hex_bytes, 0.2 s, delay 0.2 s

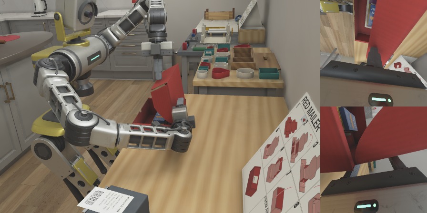R 57 461 1003, 10 1 99, -12 -99 2, 78. L -23 339 1049, -2 96 -26, 98 -3 -20, 0. Base. Camera 570, -2 40 92, 100 5 0

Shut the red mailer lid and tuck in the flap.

85E7F980783F8025D74B88446C091377280382BFFF800800800
